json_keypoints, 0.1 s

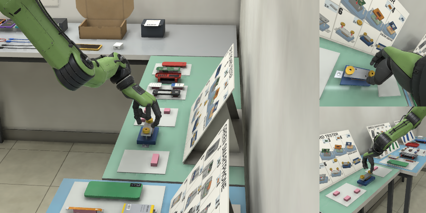R 306 -518 73, -2 -5 -100, -28 -96 5, 41, tips 14 19 125, 24 75 125, 6 75 125, -10 40 66. Base. Camera -1255 -899 869, 89 19 -42, 20 -98 -2
{"arm": {"points": [307.6, -512.8, 193.2, 314.1, -489.1, 71.8, 297.3, -547.5, 74.8], "thumb": [14.4, 18.9, 124.7], "index": [23.5, 74.6, 125.3], "middle": [5.9, 74.8, 125.3], "ring": [-9.9, 40.2, 66.0]}, "base": [0.0, 0.0, 0.000]}

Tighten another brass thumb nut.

{"arm": {"points": [317.7, -513.3, 193.0, 320.9, -487.4, 72.0, 312.5, -547.8, 74.2], "thumb": [14.6, 18.9, 124.8], "middle": [6.0, 74.9, 125.2], "ring": [-9.9, 40.2, 65.5]}, "base": [0.1, 0.0, 0.000]}
